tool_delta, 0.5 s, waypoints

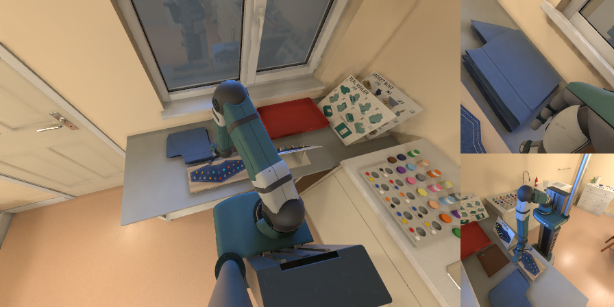R -94 852 485, 0 100 0, -48 0 88, 10, tips 15 29 124, 15 64 125, 6 43 74. Base. Camera 933, 0 86 51, 100 0 0

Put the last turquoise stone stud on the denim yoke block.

R313558499500499538501t500500500i500500500m500500500
